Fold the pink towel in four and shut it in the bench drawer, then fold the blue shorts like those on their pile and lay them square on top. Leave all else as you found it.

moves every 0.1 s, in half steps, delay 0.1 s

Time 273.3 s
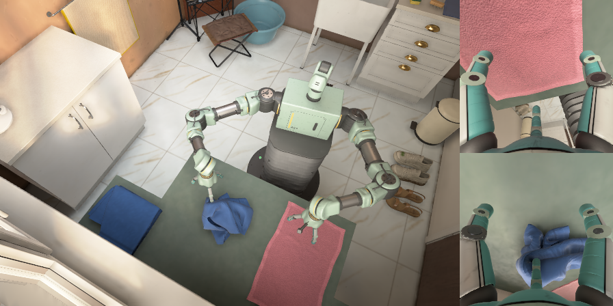C561 R475827384500600500595500469142t500418647i571541647m429541647e461782452 L590827337500600500405500530142t500582647i571459647m429459647e656765360

R503496501 L503498501
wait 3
R511486499500494500500t500501500i499499500m501499500 L502496504500494500500t500498500i498501500m502501500
R520474494500486500500t500504501i494497502m505497502 L502494504500486500500t500495501i494503502m506503502
R530466488500478500500t500515504i480489505m520489505 L502492504500478500500t500485504i480512506m520512506
R537462485500474500500t500504499i497498499m503498499 L503490501500474500500t500496500i497502500m503502500
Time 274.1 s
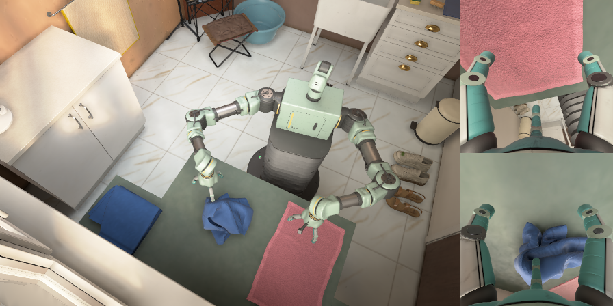C561 R477825384500600500597500475134t500424648i564537649m436537649e462780451 L590827337501600500403500525134t500576648i564463649m436463649e656765360

R542464482500470500500t500501499i502501498m499501498 L503490501498470501500t500494501i491505502m509505502
R548466479500466500500t500503500i497498500m503498500 L501488502498466501500t500505497i507496496m493496496
R551470477498462501500t500500499i502501498m498501498 L501488502500462500500t500500499i500500499m500500499
R557472474498458501500t500504501i494497501m506497501 L501488502500458500500t500489501i487508501m513508501
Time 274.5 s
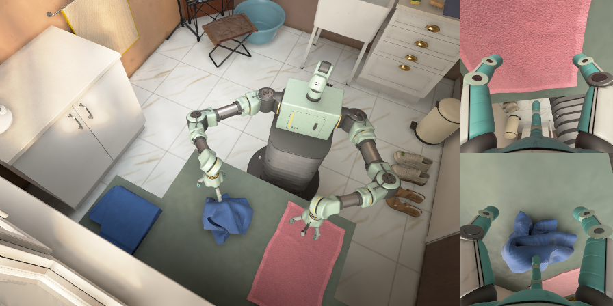C561 R483820381500600500599500490126t500428648i561535648m439535649e463778447 L590826337500600500400500509127t500573648i561465649m439465649e656765360

R560476472498456501500t500514501i482489501m518490501 L501488502500456500500t500498500i501499499m499499499
R562480471500454500500t500502499i501500499m499501499 L501486502500454500500t500490501i492504501m508504501
R564486470500452500500t500507500i494496500m506496500 L502486504500452500500t500503498i506497497m494497497
R565488469500450500500t500496498i507504497m493504497 L501486502500452500500t500496500i496502500m504502500
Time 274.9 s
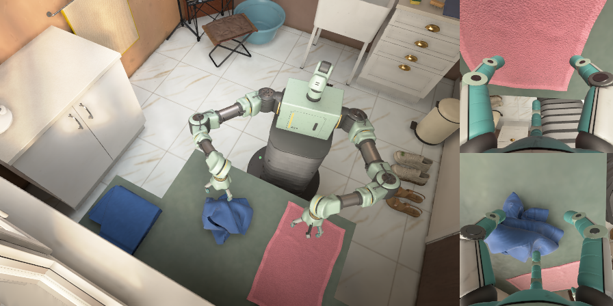C561 R493817375500600500598500518112t500434648i555531649m446532649e468774439 L589824337501600500402501482113t500565648i555468649m445468649e656765360

R567492469500450500500t500500499i498499499m501499499 L501486502498450501500t500502499i504498498m496498498
R570494469500448500500t500508500i489494500m510494500 L501486502498450501500t500494500i496502500m504502500
R570496469500448500500t500501499i502501499m498501499 L502486504500448500500t500486500i485509500m515509500
R569496468500448500500t500501499i502501499m497502499 L502484504500448500500t500498499i499501499m501501499
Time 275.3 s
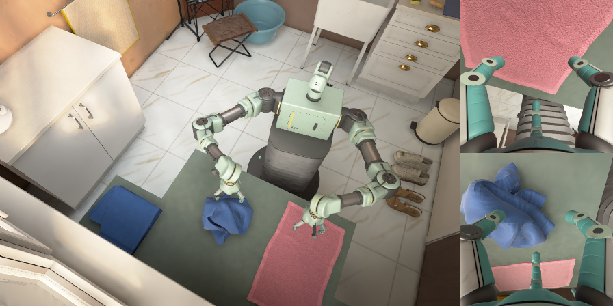C561 R504816370500600500589500545100t500439647i549528648m451528648e473772431 L589822337500600500411500455105t500560648i552470648m448470648e656765360

R569496468500448500500i506504499m495503499 L499484503501448502500t500498499i499501499m501501499
R569498468500450500500i501501499 L499484503500450500500t500504499i505497498m495497498
R568498470498450501500t500505500i493496500m507496500 L499486503500450500500
R565498472500452500500t500504501i498499500m502499500 L501486502500452500500t500499500i500500499m500500499
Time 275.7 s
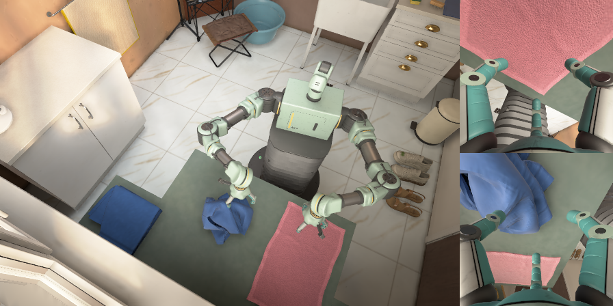C561 R515816364500600500573500568107t500438646i552530647m447531647e479770424 L589820337500600500427500432104t500560647i552470647m448470647e656764360

R563496473500454500500t500507500i495497500m505497500 L501486502498454501500
R558496473499456498500t500513500i487492500m513493500 L502486504498456501500t500496500i497502500m503502500
R557498474499458498500t500499500i498499500m502499500 L502488504500458500500t500494500i494503501m506503501
R551498477499460498500t500507500i487493499m513493499 L499488503500460500500t500497500i496502500m504502500
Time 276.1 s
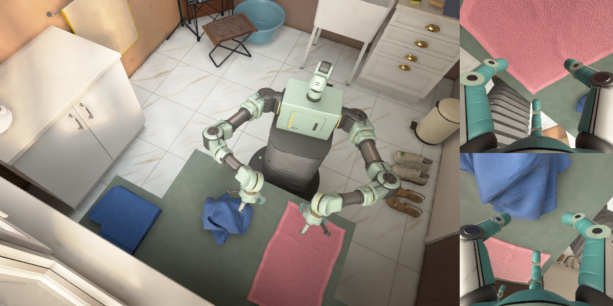C561 R524816360500600500554500584085t500448647i543525647m456525647e485768417 L589818338500600500446500416098t500556647i549472646m451472646e656764360

R548498479498464501500t500497500i504503500m496502500 L499490503500464500500t500495500i491505500m509505500
R541498480498468501500t500500499i502501500m498501500 L499490503500468500500t500487499i481511498m519511498
R537498485500472500500t500499500 L499490503500472500500t500499500i499500500m501500500
R532498487500476500500 L501492502500476500500t500502500
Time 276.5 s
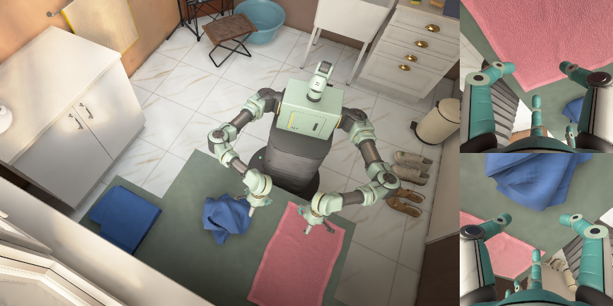C561 R531816356500600500536500593089t500447646i544526647m455526647e491767413 L589817338500600500464500407071t500547646i536479646m464479646e655764360

R521496493 L501494502
hold
hold
R501498502 Li501500500m499500500
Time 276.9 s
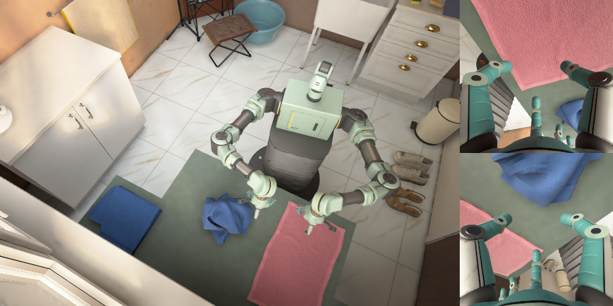C561 R534816355500600500530500595088t500448647i545526647m455526647e493767411 L589816338500600500470500405088t500552647i545474646m455474646e655764360

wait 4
R500496504 L501494506
hold
hold
hold
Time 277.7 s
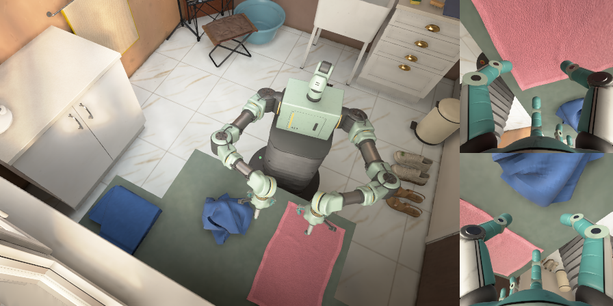C561 R534816355500600500530500595088t500448647i545526647m455526647e493767411 L589816338500600500470500405088t500552647i545474646m455474646e655764360

hold
hold
L501498502 B503506497
B508516493
B515528487
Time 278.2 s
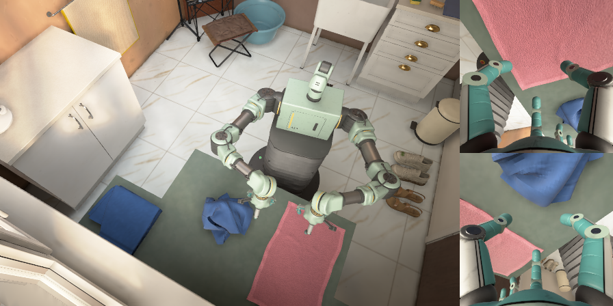C561 R534816355500600500530500595088t500448647i545526647m455526647e493766411 L589816338500600500470500405088t500552647i545474646m455474646e656764360

B520539482
B525548478
B529554476
R502496503 B531558474
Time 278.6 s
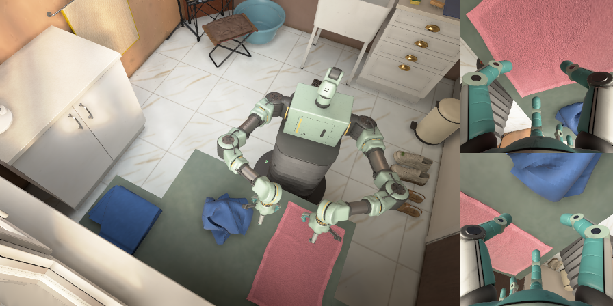C561 R541816345500600500536500593088t500448647i545526647m455526647e505767401 L595816324500600500464500407088t500552647i545474646m455474646e664764340

B532559473
B531558472
B529554474
B526549477
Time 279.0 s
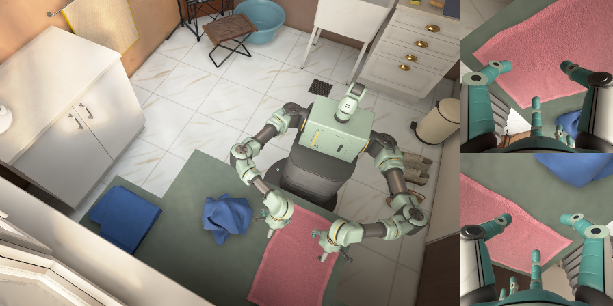C561 R550816330500600500543500590088t500448647i545526647m455526647e518766390 L602816305500600500457500410088t500552647i545474646m455474646e671764316

B521541482
B516531486
B510519491
hold
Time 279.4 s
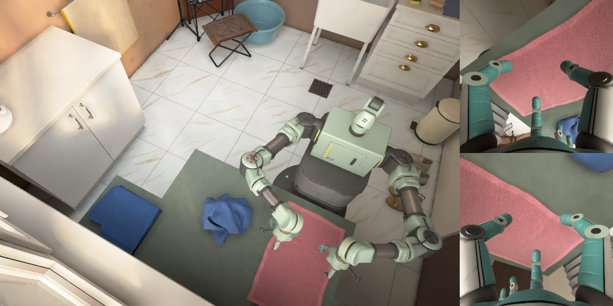C561 R556816320500600500547500588088t500448647i545526647m455526647e524766383 L606816293500600500453500412088t500552647i545474646m455474646e675764302

hold
hold
hold
hold
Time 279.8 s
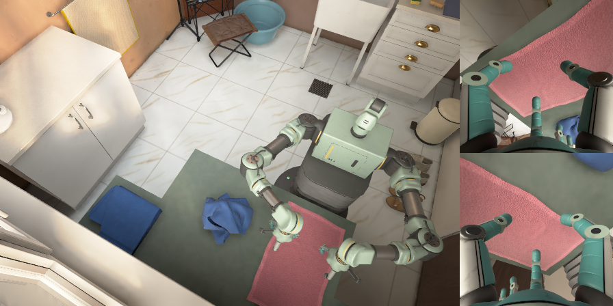C561 R555816321500600500548500588088t500448647i545526647m455526647e525766383 L605815293500600500452500412088t500552647i545474646m455474646e675764302

hold
hold
hold
hold
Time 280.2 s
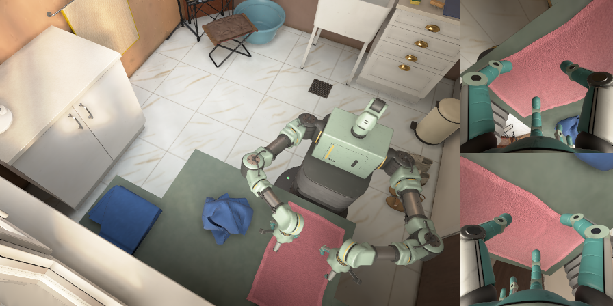C561 R555816319500600500548500588088t500448647i545526647m455526647e525766383 L606816292500600500452500412088t500552647i545474646m455474646e675764302

hold
hold
Rt500501500i499500500 Lt500499500i499500500m501500500
R501504502t500503500i497498500m503498500 L500504500t500497500i496502500m504502500
R503512500t500509499i489493498m511494498 L500512500t500491499i489506499m511506499
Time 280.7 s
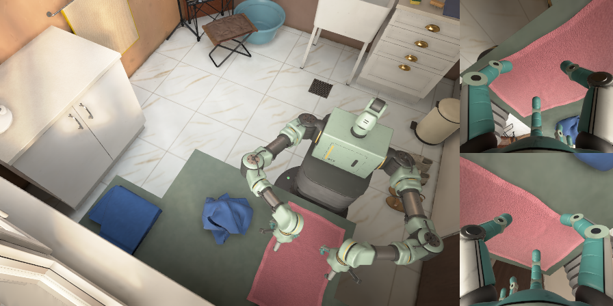C561 R555816320500600500548500588088t500448647i545526647m455526647e525766383 L606816293500600500452500412088t500552647i545474646m455474646e675764302

R503522497t500502500i498499500m502499500 L499522498t500497500i496502500m504502500
R502528496t500512499i486492498m513492498 L497528497t500488499i486508498m514508498
R503534495t500501500i501501500m499500500 L496534495t500500501i502499501m498499501
R503538495t500502500i500500501m501499500 L493538495t500499501i501500501m499500501
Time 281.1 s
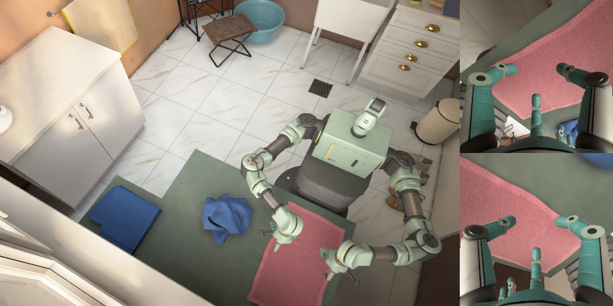C561 R555820319500600500548500588065t500458646i534519646m465520646e525769382 L605820292500600500452500412064t500542646i534480646m466480646e675767302

R505542493i504502501 L493542495i504498501m496498501
R505544493i500500501m500500501 L493544495t500499500i499501500m501501500
R504544492t500505499i492496498m507496499 L494544492t500494499i493504499m507504499
R504546492t500503500i497498500m503499500 L494546492t500496500i497502500m503502500
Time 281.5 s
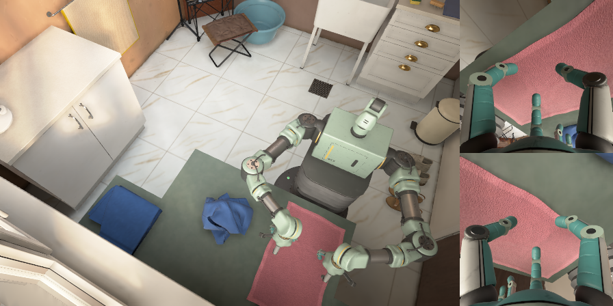C561 R556827318500600500548500588070t500456646i537521647m463521647e525773381 L604827291500600500452500412070t500543647i537479647m463479647e674770301

R504544492t500506500i493496499m507496499 L494544492t500493499i492504499m508504499
R505542493t500514497i484491495m516491495 L495542494t500486497i484509496m516509496
R503538495t500501500i498499500m502499500 L495538494t500497499i497502499m503502499
R503534495t500508499i490494498m510494498 L496534495t500493499i493505498m507505498
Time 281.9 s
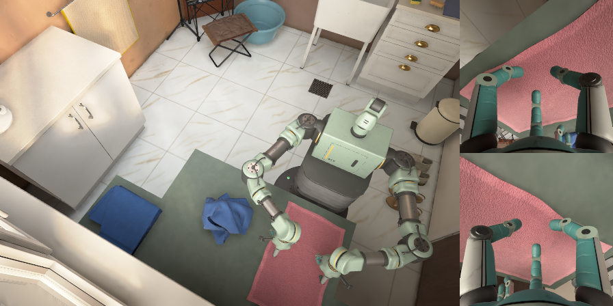C561 R556835316500600500548500588043t500468645i524514644m475514644e526779380 L603835289500600500452500412041t500531645i524486644m476486644e672776301

R502530496t500497502i506503503m495503503 L497530497t500504502i506496502m494496502
R502524496m496502502 L497524497i505497502m495497502
R502520499t500497501 L499520498
R503514500 L498514501
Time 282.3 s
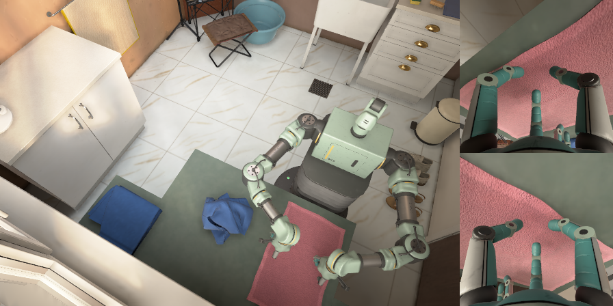C561 R556840315500600500548500588051t500466646i529516647m471517647e527782379 L602840288500600500452500412052t500534647i529483646m471483646e672779301

R501512502 L501514502
R501514502 L501514502
R500516503 L501516502
R500516503 L501516502
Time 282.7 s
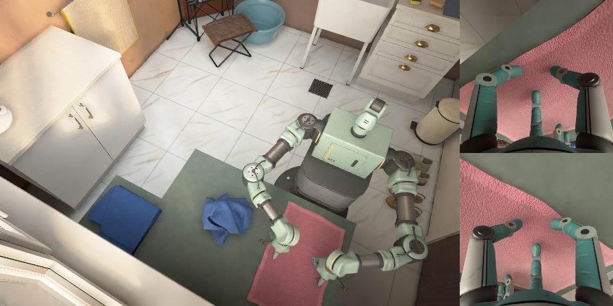C561 R556842315500600500548500588052t500465646i530517647m470517647e527783379 L602842288500600500452500412053t500535647i530483647m470483647e671780301

R501514502 L501514502
R501512502 L500510503
L500506503
hold
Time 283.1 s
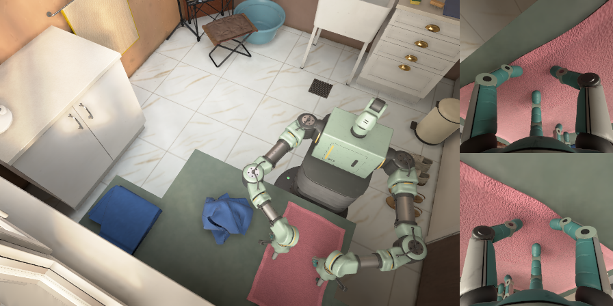C561 R556844315500600500548500588052t500466646i530517647m471517647e527785379 L602844288500600500452500412053t500535647i530483647m470483646e671782301

Ri500501500 L501504502
hold
Rm499501500
hold
Rt500503499i495498499m504497499 Lt500496499i496502499m504502499
Rt500511497i486492495m514492495 Lt500489497i487507496m512507496
Rt500518495i477487491m523487491 Lt500483494i479512492m520512492
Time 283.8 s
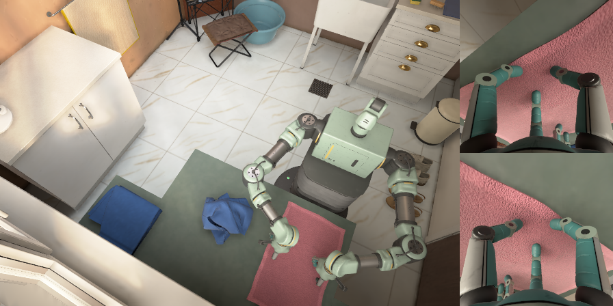C561 R556844315500600500548500588046t500469645i527515646m473515645e527785379 L602844288500600500452500412048t500531646i528484646m473484646e671782301

Rt500518494i477487490m523487490 Lt500484494i479512491m521512491
R503498503t500509497i489494496m511494496 Lt500491498i490506497m510506497
Rt500487505i516509507m484509507 L501496504t500499501i500500502m500500502
Rt500483506i521512509m479512509 Lt500518506i518490508m481489508
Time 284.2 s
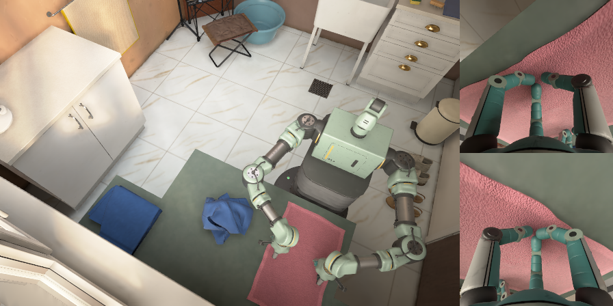C561 R556845315500600500548500588012t500481642i510506640m490506640e527785379 L602845288500600500452500412012t500517642i511494640m490494640e671782301

Lt500521506m482490507
Rt500490503i510506503m490506503 Lt500520505i514492504
Rt500493501i507504502m494504502 Lt500514503i510494502m491495502
R500498500i507504501m495503501 L500498500i508495502m492496502
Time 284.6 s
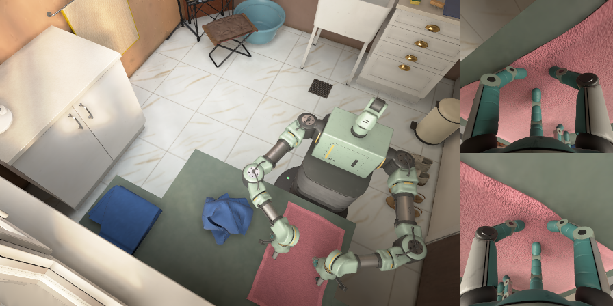C561 R557844315500600500548500588045t500469646i525515646m474515646e527785379 L602844288500600500452500412045t500533647i525486646m475486646e671782301

Rt500494500m495503501 Li507495501m493496501
Ri506503501 L500500500t500508501i506496501m494496501
Rm496502501 Lt500504500
Rt500499500 Lt500502500i503499501
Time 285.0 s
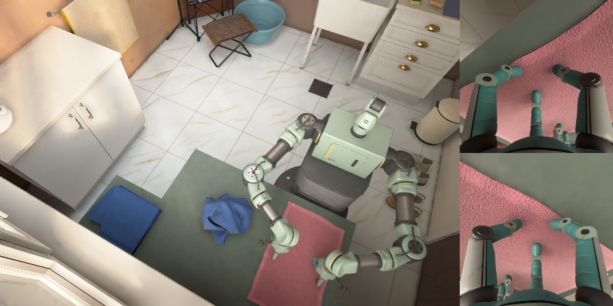C561 R557844315500600500548500588052t500464646i529517646m472517646e527785379 L602844288500600500452500412057t500539648i530482646m470483646e671782301

Lt500501500
R503502503t500501500i503501501 L501504502t500499500
R503504503m496501501 L501506502t500497500i502500501m498499501
Rt500502501i502501501 L503508503t500496499i501500501
Rt500502501 Lt500496499i501501501
Rt500503500i502501501 Lt500495499m498500501
Rt500503500 Lt500495499m499500501
Li500501500
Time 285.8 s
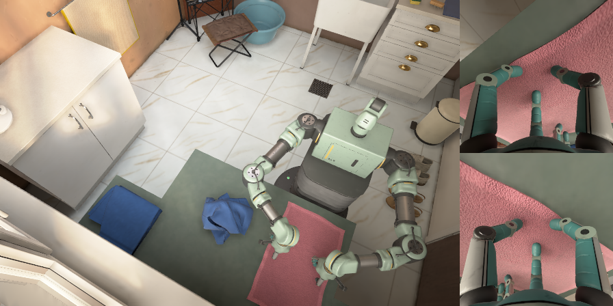C561 R557844315500600500548500588050t500466647i529517647m472516646e527785379 L602844288500600500453500412053t500534647i530483647m471483647e671782301

Rt500503500i501500501 Lt500496500
Li499501501
Rt500503499 L501506502m500500501
Li499502501
hold
Li498502500
Ri501500501 Lt500500499
hold
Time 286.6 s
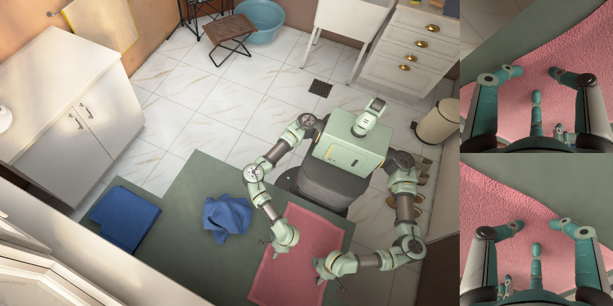C561 R557844315500600500548500588048t500469646i529516647m472516646e527785379 L602844288500600500453500412050t500532646i530483647m471484647e671782301

Li497502499m501500500
Rt500500499
Ri500501500
Rt500499500 Lt500501501i496502499
hold
Lm502500500
hold
R501504502t500499501 Li495502499
hold
Ri499500500 Lt500501500
Rm496502502 Li496502499
hold
Lm503500499
Li498501500
Rt500498500 Lt500502500
Rm496502501 Li499500500m503500500
hold
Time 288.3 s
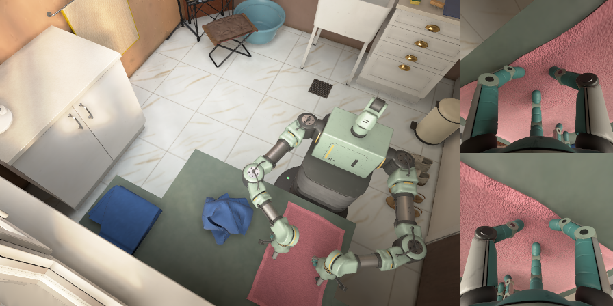C561 R556844315500600500548500588049t500467646i528516647m472516647e527785379 L602844288500600500453500412048t500532646i527485646m471484646e671782301

hold
hold
Lt500501501i500499500
hold
Ri499500500
Li501499501
hold
hold
hold
Rm496503500 Li502498501
Lm503501500
Ri498500500
hold
Lt500502500
Rt500500501m497502501 Li503498501
hold
Rm498502501 Li503497501m503501500
hold
Li503497501
Rt500499500
L503506500
R504504502 Lm503502500
Rm498502502 Li504497501
Lt500500501
Rt500499500 Li504496501
Rm498502501 Lm502502500
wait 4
Lm501503500
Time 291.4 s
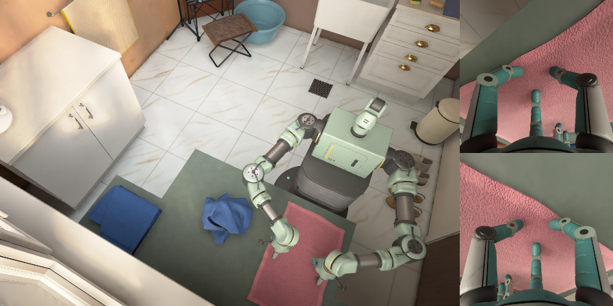C561 R557844315500600500548500588049t500467647i528516646m472516647e527785379 L601844289500600500452500412050t500533646i528484646m473483647e671782301

Lt500500499i503497501
hold
Ri498500499
Rm498503500
Lm501503499
Li502497501
R503504500
Rt500500499 Lm500503500
Li502497502
Ri498499500
Rm498502501 Lt500499501
Rt500499501i498499501
hold
Lt500499500i503497501
Lm500503500
hold
Lt500499499
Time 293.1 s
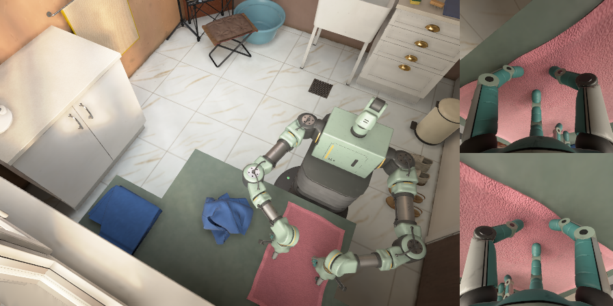C561 R556844315500600500548500588049t500468647i528516647m472516647e527785379 L602844288500600500452500412049t500532646i528484647m472484646e671782301

hold
Rt500500501m499502502
hold
Lm500502500
Ri498499499 Li503497500
hold
hold
Rt500499499m498502500
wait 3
Lm499502500
hold
hold
Rt500500501 Li503498502
hold
Ri499500501 Lt500500501
Lm499501501
hold
Rm497501501
hold
Ri500499500 Lt500500499i504497501
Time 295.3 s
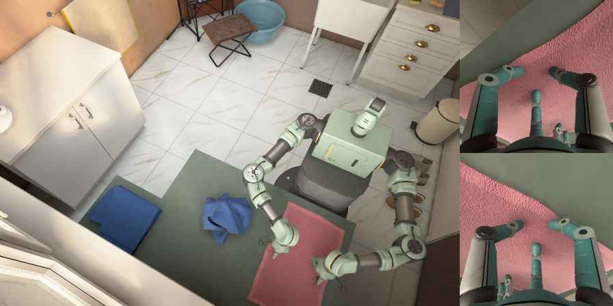C561 R557844315500600500548500588048t500468647i527516647m472516647e527785379 L602844288500600500452500412049t500532647i528484647m472484647e671782301

hold
hold
hold
Ri501500500
hold
hold
Lt500501500
hold
Rt500499499
Lt500500501
Lm498500500
hold
hold
Rt500500501
Ri501501500 Li505497501
Lt500501500
hold
hold
R504504502 Lm498500501
Ri502501501
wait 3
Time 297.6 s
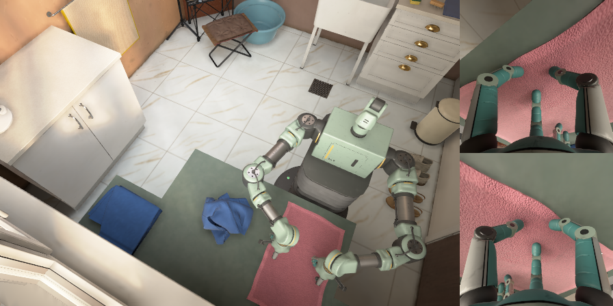C561 R557844315500600500548500588049t500468647i528516646m472516646e527785379 L602844288500600500452500412049t500533646i528484647m472484647e671782301

hold
hold
Rm496501501
hold
hold
hold
Lt500502500
Li505496502
Lm497500502
hold
hold
Lm497500501
Ri502502502m495502502
hold
hold
Lt500500501i505497501
hold
Lm497500500
Rm495502501
Li504497501
Ri502502500 Lt500500499
hold
Lm497500501
Rm494502501
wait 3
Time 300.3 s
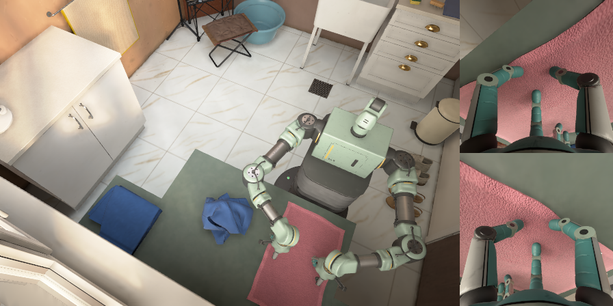C561 R557844315500600500548500588049t500468647i528516646m472516647e527785379 L601844288500600500452500412050t500533646i528483647m472484646e671782301

L501506502
Lt500499501i504498502
hold
Ri502503501 Lm496500501
Li504498501
hold
hold
hold
Lt500500499
Lm496501501
Ri503503501
Li504499501
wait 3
Lt500499500
hold
Rm493502501
hold
hold
Rm494501501
hold
Li504499500
Lm495501501
hold
Lt500499501i503499501
Rm495501502
hold
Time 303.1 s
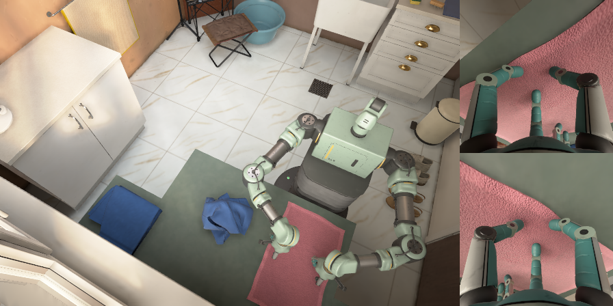C561 R557844315500600500548500588049t500468647i528516647m472516647e527785379 L601844288500600500452500412049t500532647i528483646m472484646e671782301

hold
hold
hold
Lt500500499
hold
hold
Li503500502
hold
hold
Lt500499500
Rm495501501 Li503499501
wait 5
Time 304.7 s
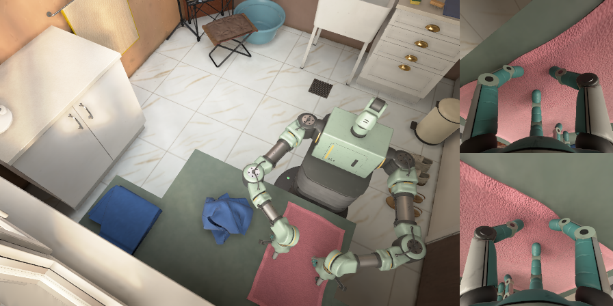C561 R557844315500600500548500588049t500468647i528516647m472516647e527785379 L602844288500600500452500412049t500532647i528484647m472484647e671782301

hold
hold
Ri503503502
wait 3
Li503499500
R504504499i503503501
hold
L501506502m496500502
R504504502
hold
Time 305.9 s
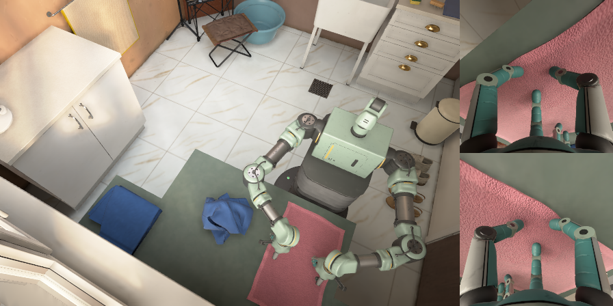C561 R557844315500600500548500588049t500468647i529516647m472516647e527785378 L601844288500600500452500412049t500532647i528484646m472484647e671782301

Rt500500499i502503500
Lm495500501
hold
Li502499501
Rt500500501m495501501
Ri501503501
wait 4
Ri500503501
Li502499502
hold
hold
hold
Lm495500501
Ri500503500
hold
Li503499500
hold
hold
Ri499502501 Lt500500501
hold
hold
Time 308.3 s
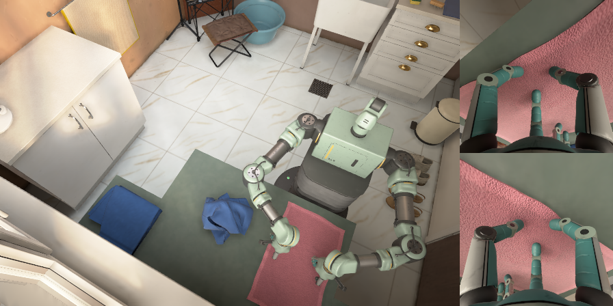C561 R557844315500600500548500588049t500468647i529516647m472516647e527785379 L601844288500600500452500412049t500532647i528484646m472484647e671782301

hold
Rm495501501
hold
Ri499502500
Lt500500499m494501500
Li502499501
hold
hold
Ri498502500 Lm496500501
hold
hold
Lm497500502
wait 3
Lm497500501
hold
Lm498499501
hold
hold
Lt500500501
hold
L500506503
hold
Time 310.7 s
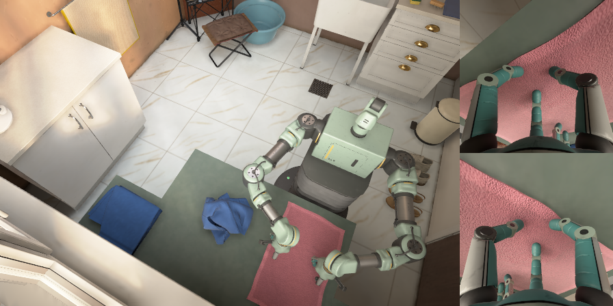C561 R557844315500600500547500588049t500468647i528516647m472516647e527785379 L601844288500600500453500412049t500532647i529484647m472484647e671782301

hold
Lm498499501
Ri497502499 Lt500501500i501500501
hold
hold
Ri499501500 Lm498499501
Lt500501499
hold
Ri500500501
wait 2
Ri501500501 Lt500500501
Li500499500
R503504500i501499501m495501502
Ri502499500
